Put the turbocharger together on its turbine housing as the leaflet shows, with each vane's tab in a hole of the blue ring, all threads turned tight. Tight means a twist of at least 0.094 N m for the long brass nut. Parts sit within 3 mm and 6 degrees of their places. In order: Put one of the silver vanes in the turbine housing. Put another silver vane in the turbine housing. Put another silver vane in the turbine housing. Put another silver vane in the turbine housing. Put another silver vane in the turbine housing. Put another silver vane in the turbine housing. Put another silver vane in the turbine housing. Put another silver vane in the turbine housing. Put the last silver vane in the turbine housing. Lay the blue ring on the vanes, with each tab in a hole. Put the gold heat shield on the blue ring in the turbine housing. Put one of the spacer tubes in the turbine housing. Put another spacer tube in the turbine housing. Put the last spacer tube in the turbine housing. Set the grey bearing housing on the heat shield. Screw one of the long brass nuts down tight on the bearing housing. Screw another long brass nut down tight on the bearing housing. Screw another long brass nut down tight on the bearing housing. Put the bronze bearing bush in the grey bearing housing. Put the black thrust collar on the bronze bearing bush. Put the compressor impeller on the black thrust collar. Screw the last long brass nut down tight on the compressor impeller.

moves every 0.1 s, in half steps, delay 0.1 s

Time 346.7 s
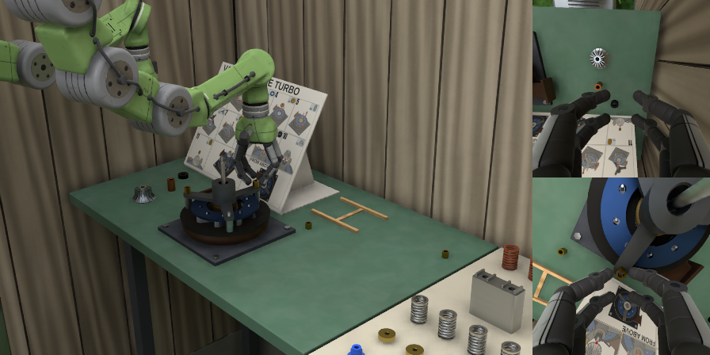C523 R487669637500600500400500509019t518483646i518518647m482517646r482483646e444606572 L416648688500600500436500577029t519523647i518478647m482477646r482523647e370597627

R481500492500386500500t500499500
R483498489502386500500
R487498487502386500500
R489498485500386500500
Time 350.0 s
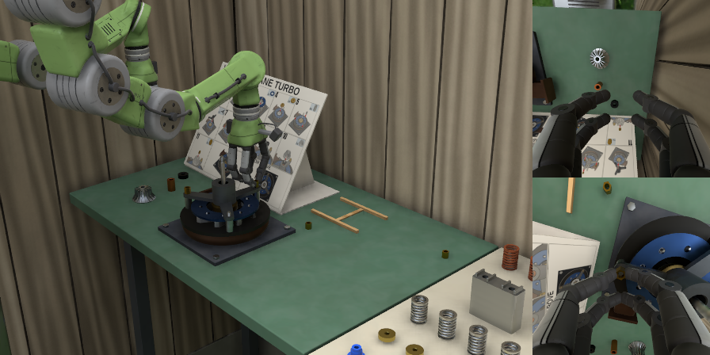C523 R484669636499600500428500430007t518488646i518511646m482504644r482494644e443606570 L416648688500600500436500577029t519523647i518478647m482477646r482523647e370597626

R516496505500618500500
R518496500500618500500
R516496497500612498500
R510496497500572498500i500470483
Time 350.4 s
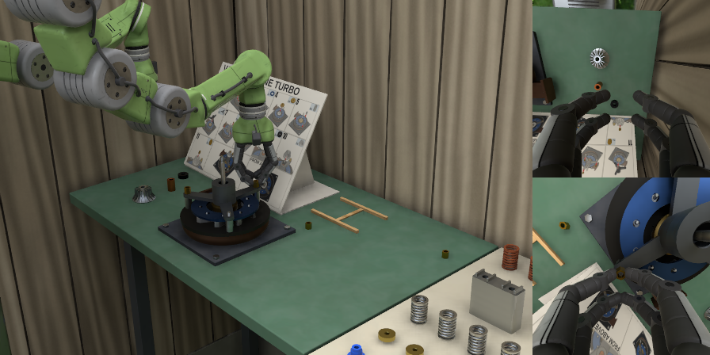C523 R487669637499600500400499507007t518488646i518511646m482504644r482494644e445606572 L416648688500600500436500577029t519523647i518478647m482477646r482523647e370597626

R504496498500528500500
hold
Rm500477486r500523487
hold
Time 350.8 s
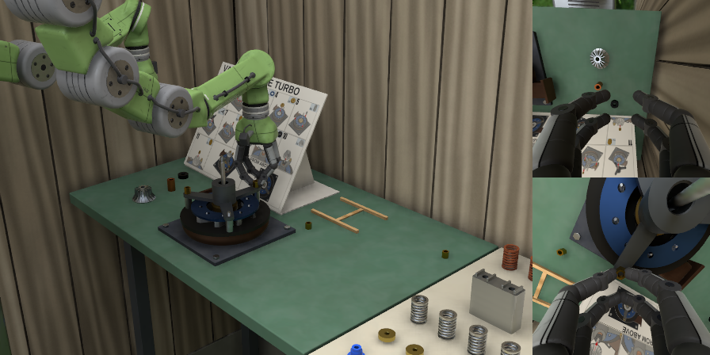C523 R488669637500600500404500529007t518488646i518511646m482504644r482494644e445606572 L416648688500600500436500577029t519523647i518478647m482477646r482523647e370597626

hold
hold
R500494498t500519490i499471484m500478487
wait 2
R504494496500528500500t501523488i499466480m500473483r500527483
R508494495500554500500t501531480i499456467m500463471r500538471
R509494493500568500500t500532479i499455465m500462469r500539469
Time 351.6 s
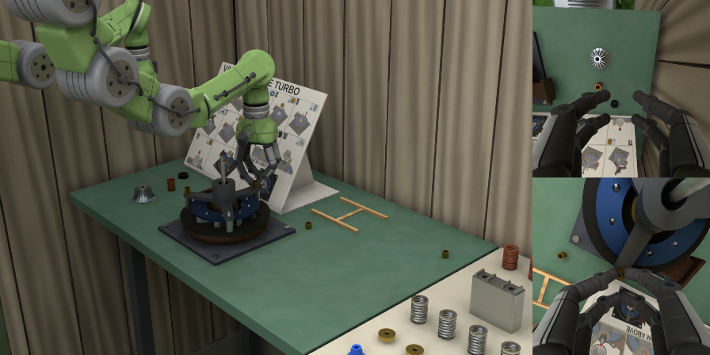C523 R489669636500600500411500546006t519489646i518511646m482504644r482495644e445606572 L416648688500600500436500577029t519523647i518478647m482477646r482523647e370597626

R509494491500568500500i499454464m500461468
R507494489500568500500
R507494489500568500500
R505494490500568500500
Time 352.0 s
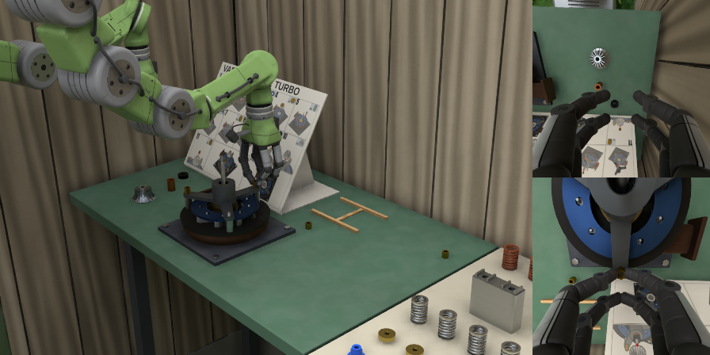C523 R490669635500600501443499582006t518489645i518511646m482504644r482495643e446607571 L416648688500600500436500577029t519523647i518478647m482477646r482523647e370597626

R505494490500568500500
R503494488500568500500
R503494488500568500500
R501494488500568502500
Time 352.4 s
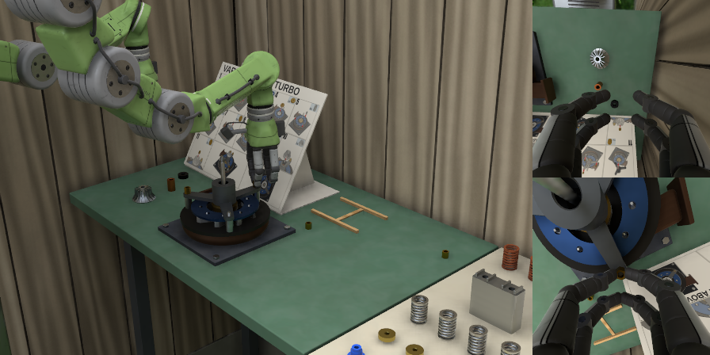C523 R491669633500600501488499599006t517489646i518511646m482504644r482495643e445608570 L416648688500600500436500577029t519523647i518478647m482477646r482523647e370597626

R499494488500568502500
R499494488500570500500
R499494488500566500500
R499494490500542500500t503533478i499455464
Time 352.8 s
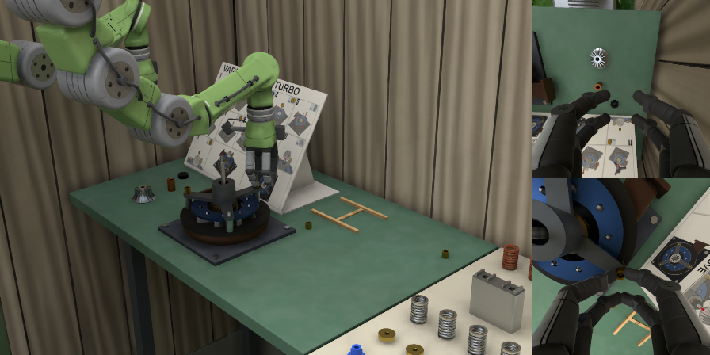C523 R491669631500600500535499594007t516488646i518511646m482504644r482495643e445610568 L416648688500600500436500577029t519523647i518478647m482477646r482523647e370597626

Ri499454464
R492498499500504504500
Rt501523485i500462471m500462470r500538471
Rt501520488i500466476m500466475r500534476
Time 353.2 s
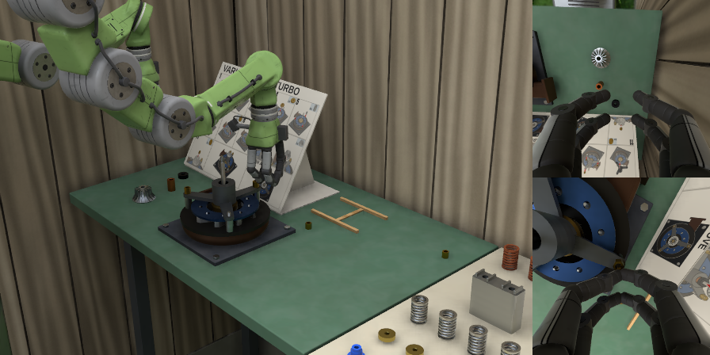C523 R493668630501600501543499590000t517496642i518505644m482504644r482495643e445610568 L417648687500600500436500577029t519523647i518478647m482477646r482523647e370597626

Rt501489505i500510503m500511503r500490503
Rt501486504i500513503m500514503r500487503
R482506500t501487504
Rt503486504
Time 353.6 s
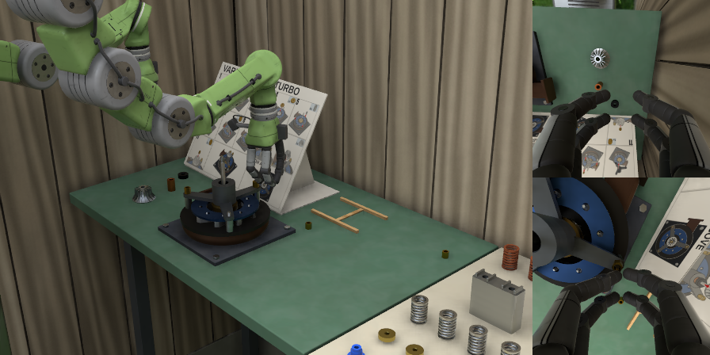C523 R493668631501600501543499590007t516492643i518515646m482515646r482485646e446609568 L417648687500600500436500577029t519523647i518478647m482477646r482523647e370597626

Rt503486504
Rt502488504
Rt501497501
Rt500503500
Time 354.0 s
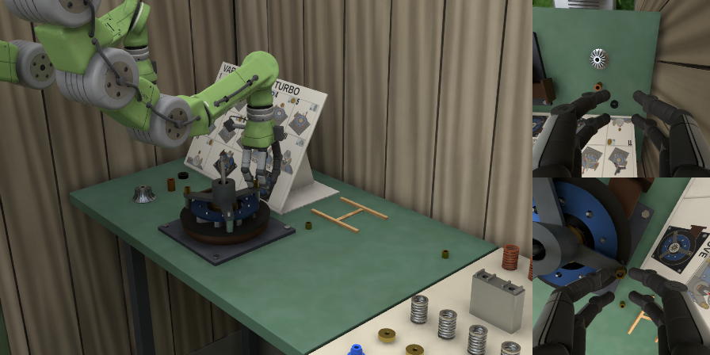C523 R491669631500600500542500591024t519477648i518518647m482518647r482482646e445610568 L416648688500600500436500577029t519523647i518478647m482477646r482523647e370597627

hold
hold
Rt500502499
hold
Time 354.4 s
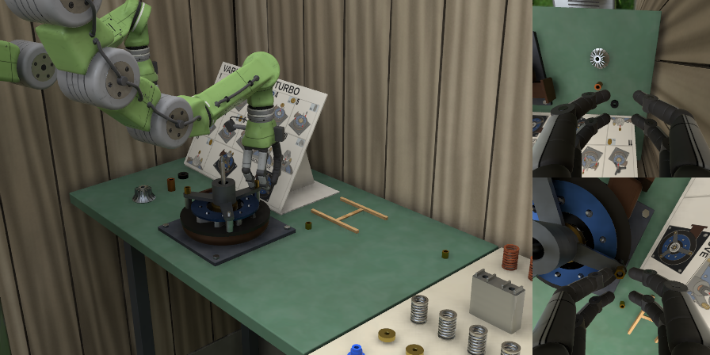C523 R491669631500600500542500591020t519481647i518518647m482518647r482482646e445610568 L416648688500600500436500577029t519523647i518478647m482477646r482523647e370597627

hold
hold
R498500496
hold
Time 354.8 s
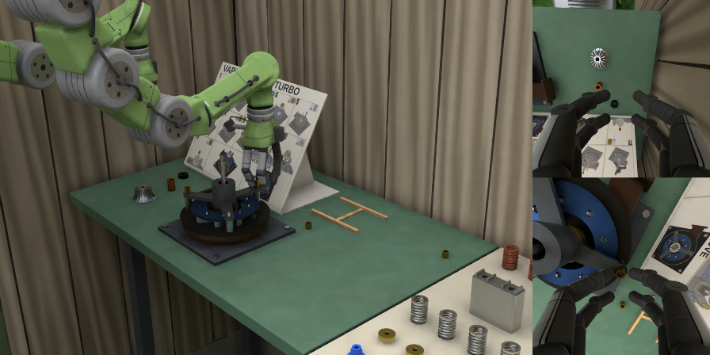C523 R491669631500600500542500591019t519482646i518518647m482518647r482482646e445610568 L416648688500600500436500577029t519523647i518478647m482477646r482523647e370597627

hold
hold
R500498502500468500500
R501498508500438500500
R501498512500422498500
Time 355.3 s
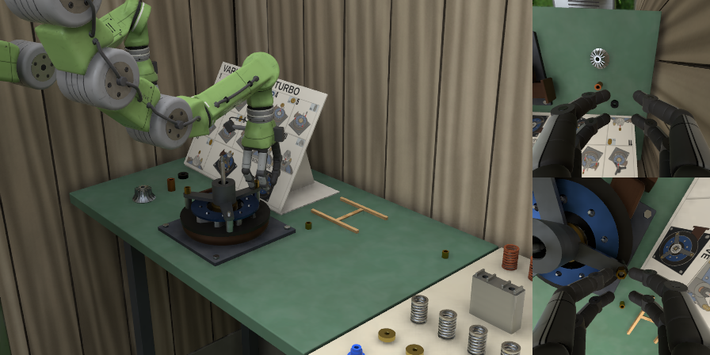C523 R491669631500600500529500596019t519482646i518518647m482518647r482482646e445609569 L416648687500600500436500577029t519523647i518478647m482477646r482523647e370597626

R499498510500426498500
R498498504500452500500
hold
R500498498
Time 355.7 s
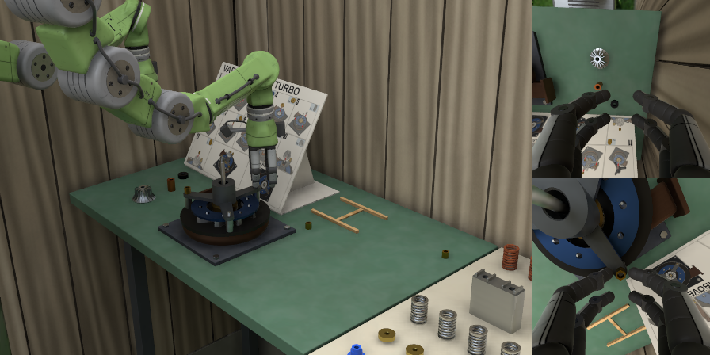C523 R491669633500600500487500599019t519482646i518518647m482518647r482482646e446608570 L416648688500600500436500577029t519523647i518478647m482477646r482523647e370597627

hold
Rt500502500i500497500m500497500r500502500
Rt500505500i500495500m500495500r500505500
Ri500495500m500495500
Rt500505500i500495500m500495500r500505500
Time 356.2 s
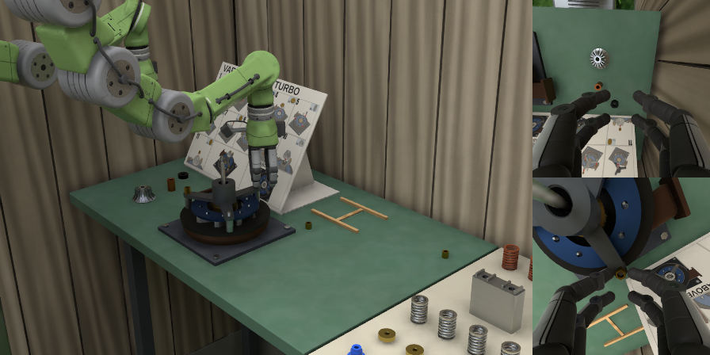C523 R491669633500600500487500599013t519486646i518515647m482515647r482485647e446608570 L416648688500600500436500577029t519523647i518478647m482477646r482523647e370597627

Rt500499500i500495500m500495500r500505500
Rt500499500i500499500m500495500r500505500
Ri500500499m500495500r500505500
Rm500495500r500505500
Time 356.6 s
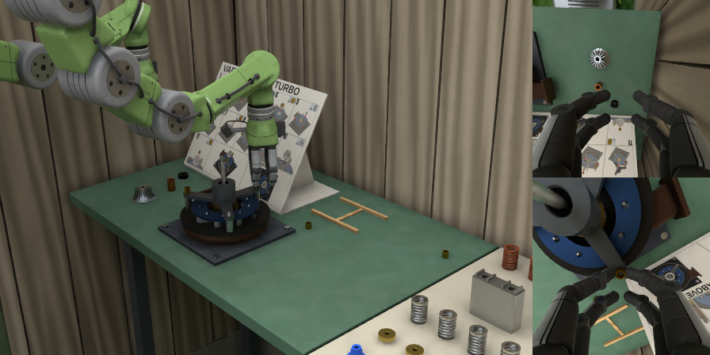C523 R491669633500600500487500599012t519485647i518513647m482509647r482491647e446608570 L416648688500600500436500577029t519523647i518478647m482477646r482523647e370597627

Rt500501499i500497499m500499499r500501499
Rt500514494i500478491m500482490r500518490
Rt500527486i500462477m500466476r500534476
Rt500534478i500453463m500457463r500543464
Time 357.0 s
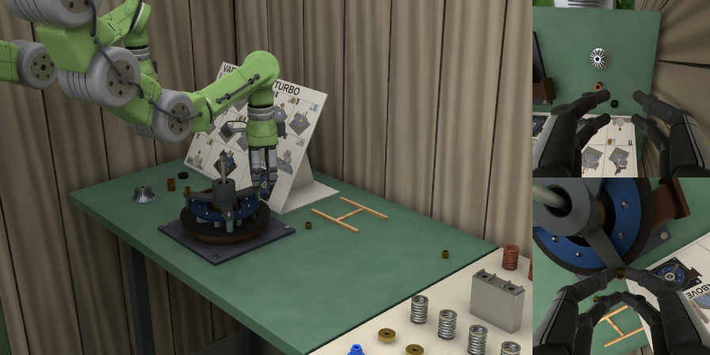C523 R491669633500600500487500599007t519488646i518511646m482505645r482495645e446608570 L416648688500600500436500577029t519523647i518478647m482477646r482523647e370597626

Ri500455464m500458465r500541466
Ri500454464r500541466
Rt499532479
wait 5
R502496498
hold
hold
R501496494500520500500
R501496492500542500500
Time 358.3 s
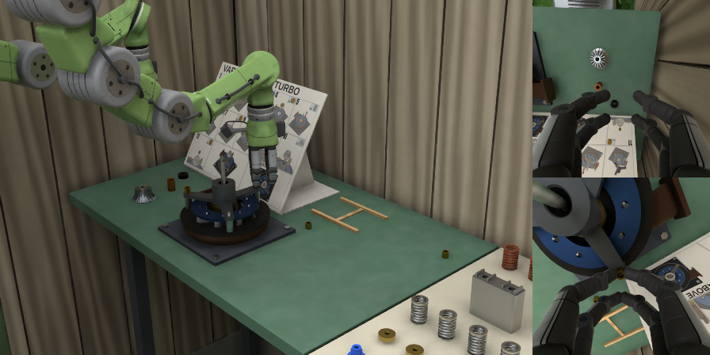C523 R491669633500600500492500600006t518489645i518511646m482504645r482496644e446608570 L416648688500600500436500577029t519523647i518478647m482477646r482523647e370597627

R501496490500554500500
R499496490500554500500
R499496490500554500500
R499496490500552500500
